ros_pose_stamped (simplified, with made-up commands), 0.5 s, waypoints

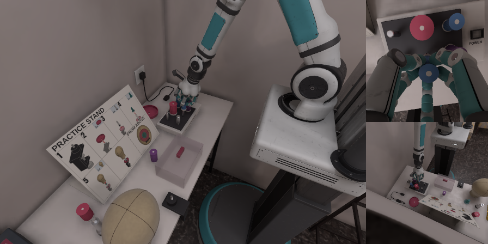R 527 -102 156, 30 -7 -95, -85 -47 -23, 24, tips 0 -17 146, 18 -5 146, 12 17 146, -12 18 146, -17 -5 146. Base. Camera 204 607 772, 30 -65 -70, -90 -44 3
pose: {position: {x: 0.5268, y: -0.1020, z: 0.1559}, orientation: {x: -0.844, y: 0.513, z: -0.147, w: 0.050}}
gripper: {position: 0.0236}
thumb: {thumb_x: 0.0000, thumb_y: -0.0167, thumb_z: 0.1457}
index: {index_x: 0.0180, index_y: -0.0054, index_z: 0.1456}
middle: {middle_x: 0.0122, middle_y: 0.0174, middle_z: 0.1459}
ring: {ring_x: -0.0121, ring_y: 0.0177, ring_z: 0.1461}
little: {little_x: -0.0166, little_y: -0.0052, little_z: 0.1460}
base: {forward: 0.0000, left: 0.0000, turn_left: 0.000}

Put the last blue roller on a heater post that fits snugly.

pose: {position: {x: 0.5275, y: -0.1021, z: 0.1431}, orientation: {x: -0.844, y: 0.513, z: -0.147, w: 0.050}}
gripper: {position: 0.0088}
thumb: {thumb_x: 0.0000, thumb_y: -0.0092, thumb_z: 0.1418}
index: {index_x: 0.0068, index_y: -0.0008, index_z: 0.1396}
middle: {middle_x: 0.0022, middle_y: 0.0054, middle_z: 0.1369}
ring: {ring_x: -0.0036, ring_y: 0.0046, ring_z: 0.1382}
little: {little_x: -0.0027, little_y: 0.0014, little_z: 0.1372}
base: {forward: -0.0002, left: 0.0000, turn_left: 0.000}
